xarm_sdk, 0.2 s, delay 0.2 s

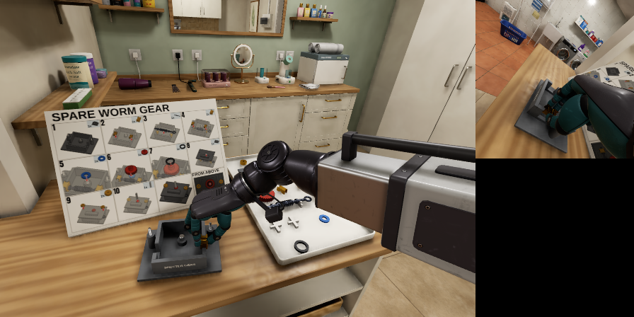R 407 516 899, -3 19 -98, -15 97 19, 11, tips 14 33 122, 24 58 122, 6 59 122, -8 29 64, -17 31 57. Base. Camera 62 438 1297, 87 3 -50, 6 -100 4
arm.set_servo_cartesian([407.2, 516.2, 898.8, 168.8, -0.2, -171.1])
arm.set_gripper_position(99)
arm.move_thumb(14.2, 33.1, 121.9)
arm.move_index(23.8, 58.4, 121.9)
arm.move_middle(6.0, 59.4, 122.4)
arm.move_ring(-7.8, 29.1, 64.5)
arm.move_little(-17.0, 31.0, 56.8)
base.move(0.0, 0.0, 0.0)

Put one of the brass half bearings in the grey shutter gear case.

arm.set_servo_cartesian([406.8, 517.5, 897.6, 175.6, -0.2, -168.6])
arm.set_gripper_position(0)
arm.move_thumb(14.9, 45.3, 117.8)
arm.move_index(22.9, 53.6, 120.5)
arm.move_middle(6.1, 54.4, 120.8)
arm.move_ring(-8.0, 29.3, 63.1)
arm.move_little(-16.4, 31.1, 57.7)
base.move(0.0, 0.1, 0.0)
